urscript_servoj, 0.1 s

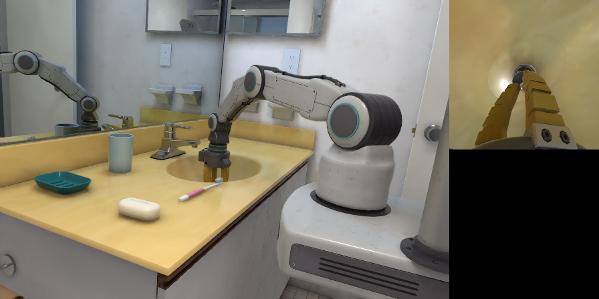R joints 38 74 56 50 -8, 498 -345 640, 0 0 -100, -50 -87 0, 16. Torso joints 374. Camera 71 683 1022, 36 -91 -20, -92 -38 9
servoj([0.6672, 1.2987, 0.9747, 0.8724, -0.1436])
rq_move(213)
set_torso([0.374])

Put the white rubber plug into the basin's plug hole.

servoj([0.6674, 1.3369, 0.9520, 0.8546, -0.1439])
rq_move(251)
